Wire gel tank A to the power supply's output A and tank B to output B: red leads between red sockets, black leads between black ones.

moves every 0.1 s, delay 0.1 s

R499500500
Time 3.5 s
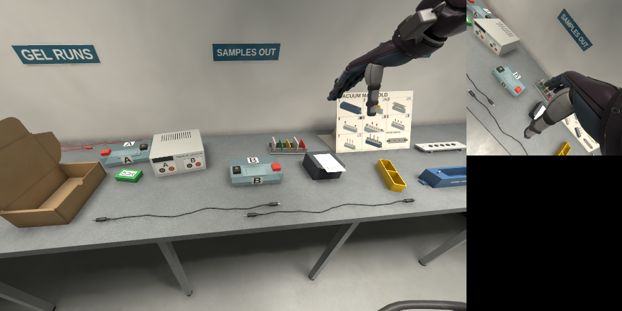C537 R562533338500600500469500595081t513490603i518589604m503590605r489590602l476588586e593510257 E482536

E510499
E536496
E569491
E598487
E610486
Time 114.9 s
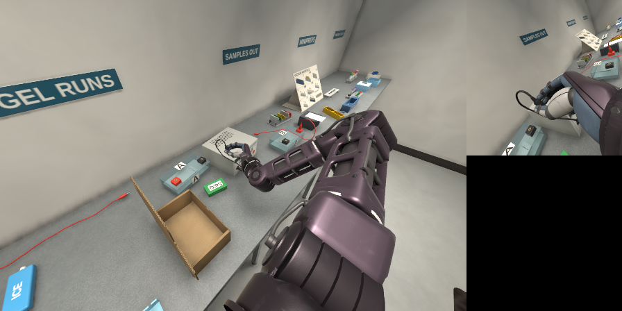C541 R495602374417526549548488587008t513527605i519548605m506548605r492536547l482535542e568552322 E450540

hold
hold
hold
hold
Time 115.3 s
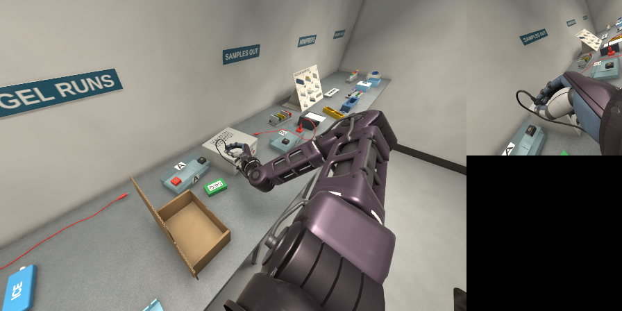C541 R495602374417526549548488587008t513527605i519548605m506548605r492536547l482535542e568552322 E450540

hold
hold
R488505518500502505500
R476510536500505510500
R468515550500507514500
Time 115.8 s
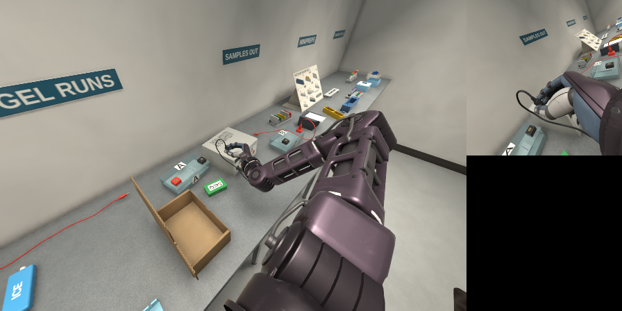C541 R495602374417526549548488587008t513527605i519548605m506548605r492536547l482535542e568554322 E450540

R467516552500507515500
R467515551501507515500
R469513547501507514500
R478509531500505509500
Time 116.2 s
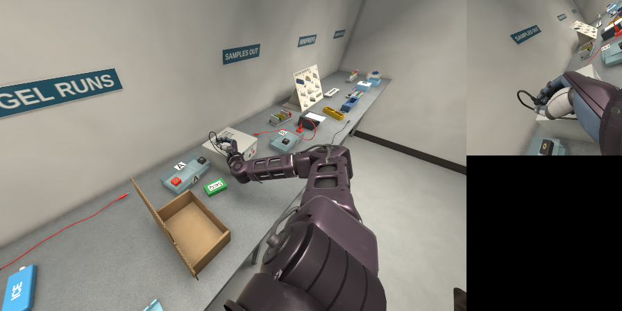C541 R482608395418509557557498582008t513527605i519548605m506548605r492536547l482535542e559579325 E450540

R490505514
R498500502t501514496
hold
hold
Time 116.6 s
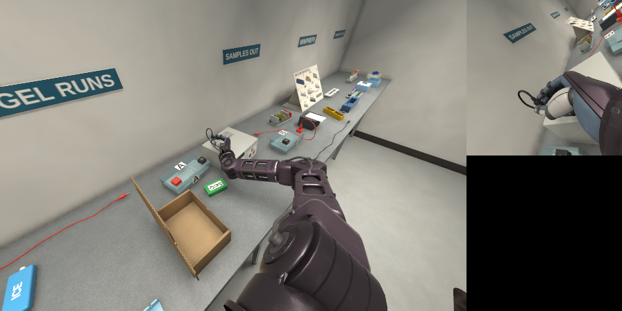C541 R477610403420502560560503580008t513527605i519548605m506548605r492536547l482535542e551588326 E450540

hold
R494504497
R489509495501500500500
R482516492501500499500
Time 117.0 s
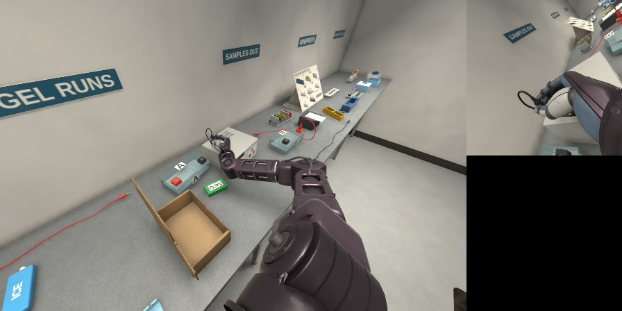C541 R477610403420502560560503580008t512527605i519548605m506548605r492536547l482535542e550589326 E450540

R477520491502500498500
R473523489
R474523489502499498500
R479522491
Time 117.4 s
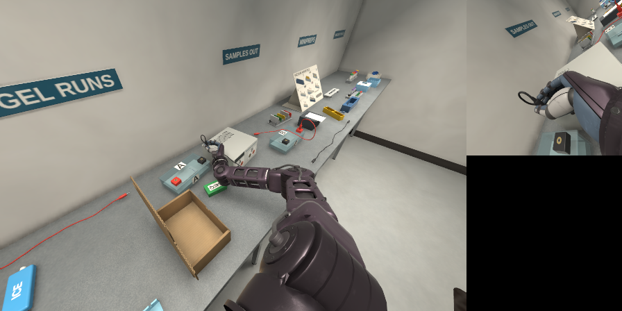C541 R470616401420503560560501580008t512527605i519548605m506548605r492536547l482535542e543596324 E450540

R486519494e484511497
R493514496
R498509498
R500505499
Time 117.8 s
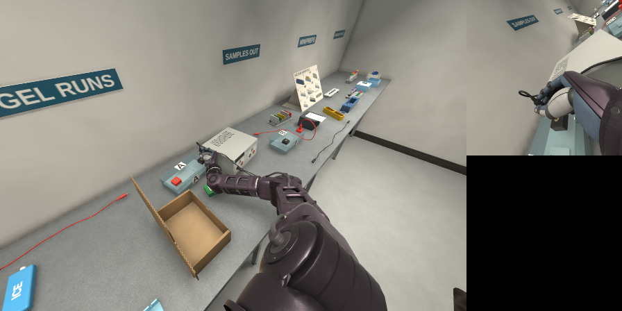C541 R463625398420503560560499580008t512527605i519548605m506548605r492536547l482535542e537601323 E450540

R500502499
hold
hold
hold
